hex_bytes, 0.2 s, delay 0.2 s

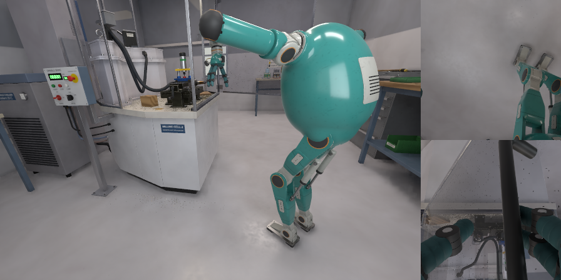R 756 -48 1609, -73 68 8, -11 1 -99, 33, tips 0 -25 145, 12 26 147, -12 25 147. L 43 67 981, 3 99 -16, 62 11 78, 126, tips 0 75 145, 12 -74 147, -12 -74 147. Base. Camera 1067, -2 37 93, 100 4 0

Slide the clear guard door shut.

800800800800800800D1580081E8018008008008007E2800800800800800800800000800800800800800800800800800800800800
